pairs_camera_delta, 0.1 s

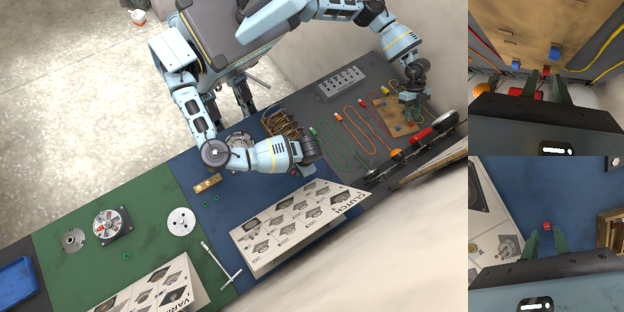R 248 56 1060, 0 38 93, -44 -83 34, 29. L 772 -166 1148, 20 87 45, 96 -27 9, 31. Base. Camera 1053, -1 -37 -93

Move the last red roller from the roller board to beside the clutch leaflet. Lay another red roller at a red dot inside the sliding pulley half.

R: position x=-2 y=+5 z=+15 | L: position x=+3 y=+12 z=+7 rotation rx=+0.0 ry=+0.0 rz=-0.1 | base forward=+0 left=+0 turn_left=+0.0
